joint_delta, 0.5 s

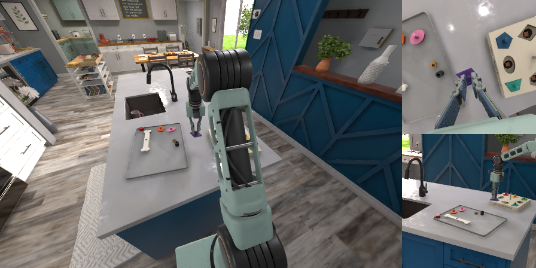R joints 0 33 -3 85 2 58 4, 599 -24 128, 7 -1 -100, -12 -99 0, 14. Torso joints 405. Base. Head -16 41. Camera 1 112 630, 73 -20 -65, -27 -96 0

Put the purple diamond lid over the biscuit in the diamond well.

R637567528387499547248486 B500500500
